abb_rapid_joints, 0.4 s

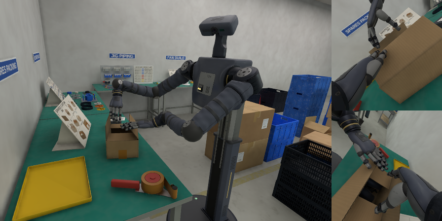R joints 29 47 -15 91 83 -88 -56, 512 -315 214, 1 0 -100, 31 95 0, 96, tips 16 -12 123, 20 104 125, 4 111 124, -13 110 120, -28 105 102. L joints 51 -2 -101 92 -12 -74 89, 437 -197 128, 38 -18 -91, -82 39 -42, 34, tips 56 -104 74, 27 -147 91, 4 -157 98, -17 -147 95, -40 -122 85. Torso joints 816. Base. Camera 773 795 625, -45 -84 -30, -89 45 5
T_ROB_R: MoveAbsJ [29.0,47.1,-15.4,90.6,83.0,-87.5,-56.3], vmax, fine, tool0;
T_ROB_R: g_MoveTo 96.0;
T_ROB_R: Set_thumb [15.9,-11.9,122.9];
T_ROB_R: Set_index [20.5,104.1,124.7];
T_ROB_R: Set_middle [3.8,110.6,123.7];
T_ROB_R: Set_ring [-12.7,110.0,120.1];
T_ROB_R: Set_little [-28.0,105.3,101.6];
T_ROB_L: MoveAbsJ [50.9,-1.6,-101.2,92.4,-12.3,-73.8,88.6], vmax, fine, tool0;
T_ROB_L: g_MoveTo 33.6;
T_ROB_L: Set_thumb [55.6,-103.5,74.0];
T_ROB_L: Set_index [26.6,-147.5,91.5];
T_ROB_L: Set_middle [4.4,-156.8,97.8];
T_ROB_L: Set_ring [-17.5,-146.8,94.9];
T_ROB_L: Set_little [-40.0,-122.4,85.3];
Set_torso [816.1];
Set_base [0.0,0.0,0.0];

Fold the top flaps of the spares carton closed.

T_ROB_R: MoveAbsJ [26.6,56.1,-7.8,86.9,91.5,-93.2,-63.4], vmax, fine, tool0;
T_ROB_R: g_MoveTo 95.6;
T_ROB_R: Set_thumb [14.9,-15.2,122.1];
T_ROB_R: Set_index [20.6,108.2,122.7];
T_ROB_R: Set_middle [3.8,109.6,123.7];
T_ROB_R: Set_little [-28.4,107.4,100.1];
T_ROB_L: MoveAbsJ [40.3,-2.4,-94.2,80.5,-19.6,-62.9,83.5], vmax, fine, tool0;
T_ROB_L: g_MoveTo 26.7;
T_ROB_L: Set_thumb [58.8,-102.7,74.5];
T_ROB_L: Set_index [27.8,-138.4,102.1];
T_ROB_L: Set_middle [4.4,-150.9,104.9];
T_ROB_L: Set_ring [-17.8,-143.3,99.5];
T_ROB_L: Set_little [-39.5,-122.8,85.8];
Set_torso [814.5];
Set_base [-0.1,0.0,0.0];
